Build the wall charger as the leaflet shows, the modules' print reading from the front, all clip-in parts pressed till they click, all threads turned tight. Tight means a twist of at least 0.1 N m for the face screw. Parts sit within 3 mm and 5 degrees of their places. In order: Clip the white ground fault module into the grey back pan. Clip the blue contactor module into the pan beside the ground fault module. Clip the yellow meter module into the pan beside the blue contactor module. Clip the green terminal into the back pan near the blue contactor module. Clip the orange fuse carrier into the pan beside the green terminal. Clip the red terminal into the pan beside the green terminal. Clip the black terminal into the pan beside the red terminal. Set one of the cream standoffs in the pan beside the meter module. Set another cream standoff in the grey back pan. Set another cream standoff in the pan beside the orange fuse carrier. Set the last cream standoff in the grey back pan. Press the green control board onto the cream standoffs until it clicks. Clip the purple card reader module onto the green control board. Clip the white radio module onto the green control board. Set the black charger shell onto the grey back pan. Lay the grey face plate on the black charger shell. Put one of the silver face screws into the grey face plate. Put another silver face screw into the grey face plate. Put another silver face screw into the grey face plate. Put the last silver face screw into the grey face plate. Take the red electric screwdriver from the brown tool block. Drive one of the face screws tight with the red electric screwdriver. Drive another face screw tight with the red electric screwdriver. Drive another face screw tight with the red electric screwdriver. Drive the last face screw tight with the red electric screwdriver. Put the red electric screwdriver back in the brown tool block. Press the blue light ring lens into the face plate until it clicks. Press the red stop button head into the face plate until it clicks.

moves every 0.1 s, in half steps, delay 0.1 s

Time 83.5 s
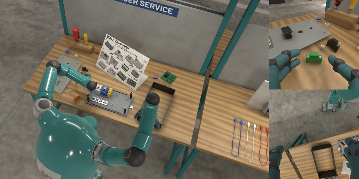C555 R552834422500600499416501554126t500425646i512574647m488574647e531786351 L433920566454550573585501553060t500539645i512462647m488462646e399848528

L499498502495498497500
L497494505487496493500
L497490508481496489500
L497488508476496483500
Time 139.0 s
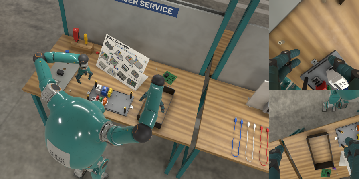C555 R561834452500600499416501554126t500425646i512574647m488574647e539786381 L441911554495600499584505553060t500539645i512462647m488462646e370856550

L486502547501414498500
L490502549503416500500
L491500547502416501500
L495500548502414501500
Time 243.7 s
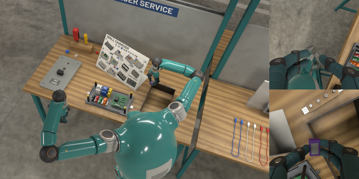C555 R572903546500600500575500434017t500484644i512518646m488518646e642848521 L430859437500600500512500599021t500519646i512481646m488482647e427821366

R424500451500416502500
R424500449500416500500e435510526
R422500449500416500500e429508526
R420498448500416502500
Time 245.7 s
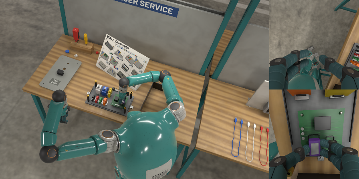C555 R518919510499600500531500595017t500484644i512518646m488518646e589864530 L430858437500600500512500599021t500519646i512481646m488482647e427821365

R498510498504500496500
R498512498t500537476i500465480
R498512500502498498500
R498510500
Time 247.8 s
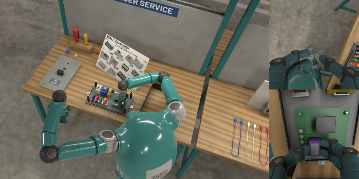C555 R517924510501600503530497595017t500484644i512518645m488518646e588866530 L430859437500600500512500599021t500519646i512481646m488482647e427821365

R500504502498502500500t500520491i500484494m500483494
R500504504t500499500i500500501m500500501
R501504506t500499500i500501500m500501500
R501502506t500498500i500503500m500503500
R500490504
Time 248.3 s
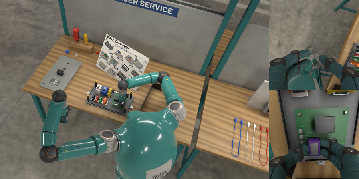C555 R517924510501600503531497595021t500481644i512519646m488519646e588866530 L430859437500600500512500599021t500519646i512481646m488482647e427821366

R500476504
R500472502t500501499
R502478500t500500499m500501500
R500488500t500497500i500501500m500502500
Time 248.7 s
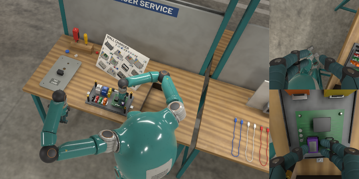C555 R517920511501600502531497595024t500480644i512521646m488521646e588863530 L430859437500600500512500599021t500519646i512481646m488482647e427821365

Rt500496501i500502500
Ri500502501 L500500500
R500500500t500498501
R502498500 L498502502t500504500i500496501m500496500
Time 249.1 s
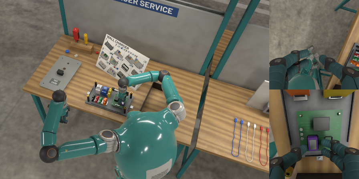C555 R517918511501600502531497595029t500477645i512523646m488523646e588863530 L430859437500600500512500599021t500519646i512481646m488482647e427821366

R516490501500504500500t500499501 L493512509500504500500
R534478505500512500500 L486524521500512500500t500504500i500497500
R557462511500522500500 L477540536500522500500
R577450515500532500500 L467554549500534500500
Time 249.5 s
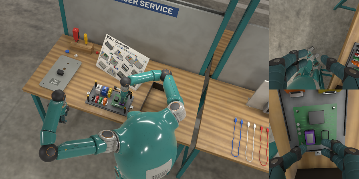C555 R522915511501600502537497593030t500476646i512523647m488523646e592861531 L428862440500600500518500598028t500523646i512478647m488478647e426822367

R587444516498540500500 L463562557500544500500
R587444516498546500500 L462564559500550500500
R589442516498552498500 L460564559502552502500
R589442516498556498500 L460564559502550502500
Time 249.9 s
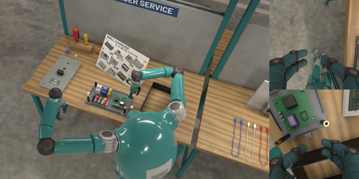C555 R541902515501600502564498576030t500476646i512523647m488523646e610854532 L419876453501600499550500587029t500524646i512478646m488478647e420828378

R589442516498558500500 L467556551500540500500
R589442516498560500500 L472546542500528500500
R589440516500562500500 L479532528502518502500
R589442516500562500500 L488520517502510502500
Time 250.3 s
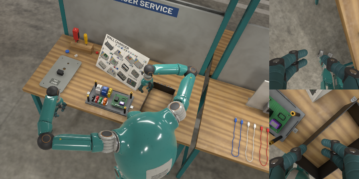C555 R561889519501600500592499540030t500476646i512523647m488523646e631844527 L412888463501600499572500570029t500524646i512478646m488478647e416837389

R589442516500560500500 L495510508
R589442516500558500500
R589442516498556500500
R587442516498554500500
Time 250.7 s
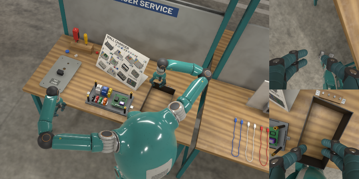C555 R581876522501600500600499495030t500476646i512523647m488523646e651833513 L411890464500600500574500568029t500524646i512478646m488478647e415838391

R587442516500550500500
R587442516500546500500
R579448515500536500500
R569456512500528498500
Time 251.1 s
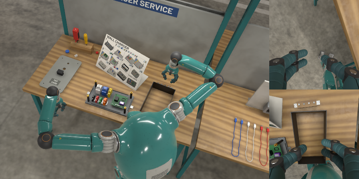C555 R600863526500600500591500459030t500476646i512523647m488523646e664824496 L411889464500600500574500568029t500524646i512478646m488478647e415838391

R549468511500518498500
R529480507500510500500
R514490503
hold
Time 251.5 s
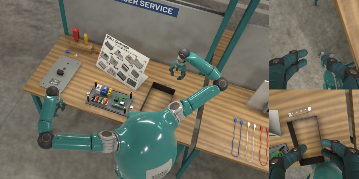C555 R609857528500600500586500448030t500476646i512523647m488523646e668820487 L411889464500600500573500568029t500524646i512478646m488478647e415838391

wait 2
B501501498
B503504494
B506508488
B509512482
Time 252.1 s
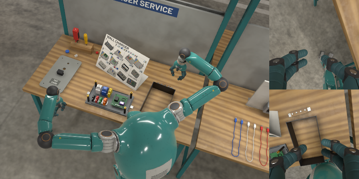C555 R610857527500600500585500448030t500476646i512523647m488523646e668820486 L411889466500600500574500567029t500524646i512478646m488478647e414838392

B513516476
B516519471
B518522465
B521526460
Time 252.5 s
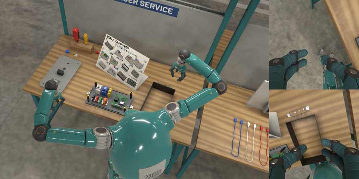C555 R609857525500600500581500442030t500476646i512523647m488523646e664820479 L406889477500600500579500562029t500524646i512478646m488478647e405838403

B523528456
B526531452
B527533449
B529534446
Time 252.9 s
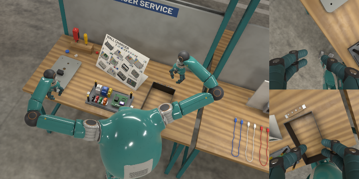C555 R607857520500600500573500432030t500476646i512523647m488523646e656820467 L400889500500600500586500551029t500524646i512478646m488478647e389838427

B530534445
B530535444
B530536443
B530536444
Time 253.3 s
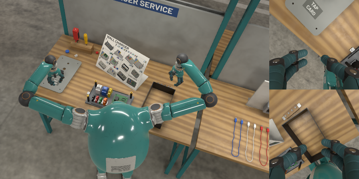C555 R604857514500600500560500420030t500476646i512523647m488523646e643820454 L396889530500600500593500536029t500524646i512478646m488478647e373838460

B530535445
B529534446
B528533448
B526531452
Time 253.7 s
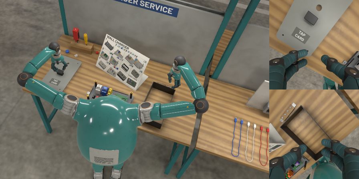C555 R600857510500600500546500411030t500476646i512523647m488523646e628820444 L398890560500600500598500519029t500524646i512478646m488478647e363838495

B524529455
B521526459
B519523464
B516520469
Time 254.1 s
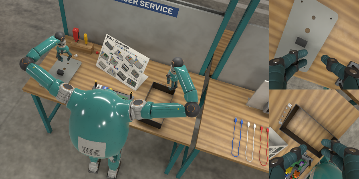C555 R596857506500600500533500406030t500476646i512523647m488523646e615820437 L403890585500600500600500505029t500524646i512478646m488478647e360838525

B513516475
B510512480
B507509486
B504505493
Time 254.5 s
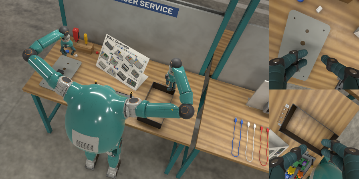C555 R594857504500600500525500403030t500476646i512523647m488523646e607820434 L408890599500600500600500497029t500524646i512478646m488478647e360838543

hold
hold
hold
hold
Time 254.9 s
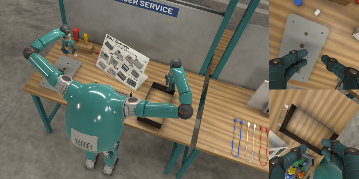C555 R594857504500600500524500403030t500476646i512523647m488523646e605820434 L409889601500600500600500496029t500524646i512478646m488478647e360838545

hold
L502512514500506500500
L506526529500512500500
L508544548500524500500
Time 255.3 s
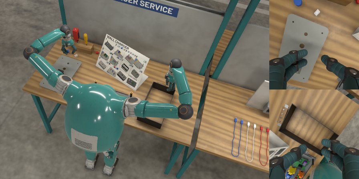C555 R594857504500600500524500403030t500476646i512523647m488523646e605820434 L409890602500600500600500494029t500524646i512478646m488478647e360839546

L510558565500538500500
L512566573500548500500
L513568575503554500500
L512568576503556500500
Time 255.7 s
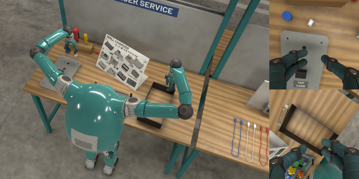C555 R594857504500600500524500403030t500476646i512523647m488523646e606820434 L411902615500600499595499468029t500524646i512478646m488478647e368847555

L512566573503552500500
L511562563503542500500
L507556549503530500500
L505544527503516500500
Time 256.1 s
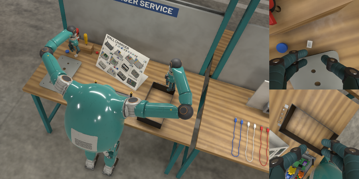C555 R594857504500600500524500403030t500476646i512523647m488523646e605820434 L413917630500600499576499435029t500524646i512478646m488478647e381856564

L501530510503506500500
L500514503
L500504500500500500500
hold
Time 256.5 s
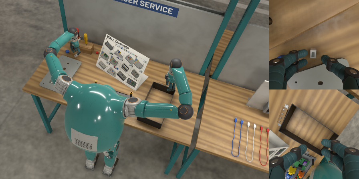C555 R594857504500600500524500403030t500476646i512523647m488523646e605820434 L414924634500600500571500430029t500524646i512478646m488478647e385860565

hold
L496516498500502500500
L490534498
L492538496
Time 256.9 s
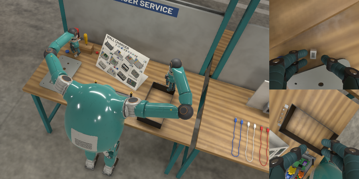C555 R594857504500600500524500403030t500476646i512523647m488523646e605820434 L413926634500600500570500429029t500524646i512478646m488478647e385860565

L497530500
L500516500
hold
hold
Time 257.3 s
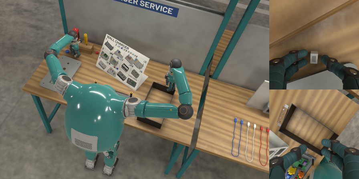C555 R594857504500600500524500403030t500476646i512523647m488523646e605820434 L412932633500600500570500429029t500524646i512478646m488478647e385863565

L500500500
Lt500496500i500504500m500505500
Lt500495500
Lt500495500i500504500m500506500
Lt500495500i500504500m500506500
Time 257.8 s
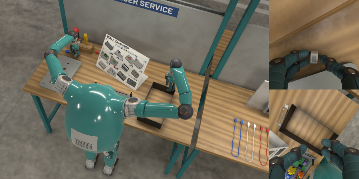C555 R594857504500600500524500403030t500476646i512523647m488523646e605820434 L412932633500600500570500429022t500520646i512481646m488481647e385863565

Lt500495500i500504500m500506500
Lt500495500i500504500m500506500
Lt500495500i500504500m500506500
Lt500499499i500501500m500502499
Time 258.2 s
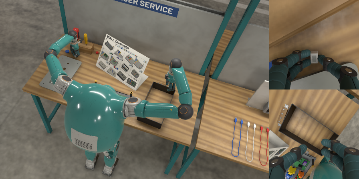C555 R594857504500600500524500403030t500476646i512523647m488523646e605820434 L412932633500600500570500429014t500516646i512484647m488486647e385863565

Lt500483492i500512495m500514494
Lt500467480i500525488m500526486
Lt500459469i500533481m500534479
Lt500460470m500534479
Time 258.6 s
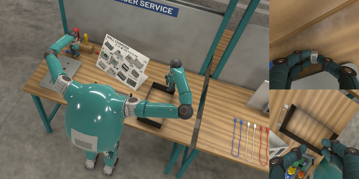C555 R594857504500600500524500403030t500476646i512523647m488523646e605820434 L412932633500600500570500429010t500513645i512486646m488487647e385863565

L500496500t500461472i500533481m500535479
L502482499500502500500i500534481
L509464492500504500500t500462473
L532458473500506500500
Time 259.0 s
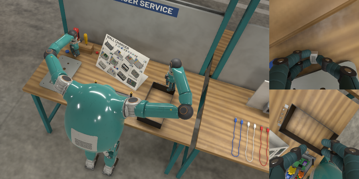C555 R594857504500600500524500403030t500476646i512523647m488523646e605820434 L412929633500600500570500428009t500512644i512486646m488487647e384863565

L557462450500510500500
L572476437500514500500
L577488433500516500500
L580494431497518500500
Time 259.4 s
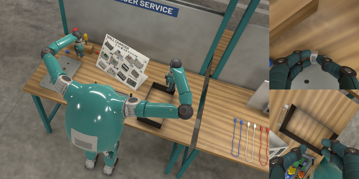C555 R594857504500600500524500403030t500476646i512523647m488523646e605820434 L426922622500600501563501422009t500512644i512486646m488487647e380859563

L582494429497518500500
L582494429500520500500
L580494431500522500500
L579494432499522498500
